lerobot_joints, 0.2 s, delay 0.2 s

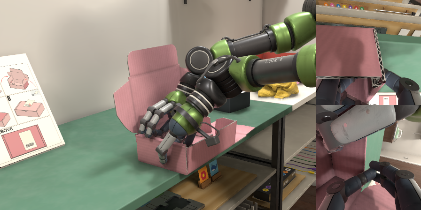R joints -28 15 61 16 -52 -60, 552 158 900, 27 88 -40, -10 44 89, 0, tips 0 4 139, 12 10 147, -12 11 147. L joints -22 -7 85 -54 -69 -52, 498 166 849, 50 -2 -86, 17 98 7, 6, tips 0 11 143, 12 -12 146, -12 -11 146. Torso joints 778. Base. Camera 112 851 1189, 49 -83 -26, -87 -49 -6
{"right_j1.pos": -27.9, "right_j2.pos": 15.3, "right_j3.pos": 61.1, "right_j4.pos": 15.9, "right_j5.pos": -51.8, "right_j6.pos": -60.0, "right_grip.pos": 0, "right_thumb_x.pos": 0.0, "right_thumb_y.pos": 4.3, "right_thumb_z.pos": 138.5, "right_index_x.pos": 11.5, "right_index_y.pos": 10.3, "right_index_z.pos": 146.9, "right_middle_x.pos": -11.5, "right_middle_y.pos": 10.5, "right_middle_z.pos": 146.9, "left_j1.pos": -21.9, "left_j2.pos": -7.1, "left_j3.pos": 85.2, "left_j4.pos": -53.7, "left_j5.pos": -69.4, "left_j6.pos": -51.6, "left_grip.pos": 5, "left_thumb_x.pos": 0.0, "left_thumb_y.pos": 11.5, "left_thumb_z.pos": 143.2, "left_index_x.pos": 11.5, "left_index_y.pos": -12.1, "left_index_z.pos": 145.8, "left_middle_x.pos": -11.5, "left_middle_y.pos": -10.8, "left_middle_z.pos": 145.6, "t1.pos": 777.9, "forward.pos": 0.0, "left.pos": 0.0, "turn_left.pos": 0.0}

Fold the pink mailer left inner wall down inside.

{"right_j1.pos": -28.0, "right_j2.pos": 14.0, "right_j3.pos": 65.1, "right_j4.pos": 15.1, "right_j5.pos": -55.6, "right_j6.pos": -58.8, "right_grip.pos": 28, "right_thumb_x.pos": 0.0, "right_thumb_y.pos": -43.7, "right_thumb_z.pos": 150.7, "right_index_x.pos": 11.5, "right_index_y.pos": 10.3, "right_index_z.pos": 147.2, "right_middle_x.pos": -11.5, "right_middle_y.pos": 10.2, "right_middle_z.pos": 147.1, "left_j1.pos": -22.8, "left_j2.pos": -6.9, "left_j3.pos": 85.0, "left_j4.pos": -54.8, "left_j5.pos": -70.8, "left_j6.pos": -50.8, "left_grip.pos": 0, "left_thumb_x.pos": 0.0, "left_thumb_y.pos": -6.6, "left_thumb_z.pos": 134.2, "left_index_x.pos": 11.5, "left_index_y.pos": 3.3, "left_index_z.pos": 139.1, "left_middle_x.pos": -11.5, "left_middle_y.pos": 6.0, "left_middle_z.pos": 137.2, "t1.pos": 776.7, "forward.pos": 0.1, "left.pos": 0.0, "turn_left.pos": 0.0}
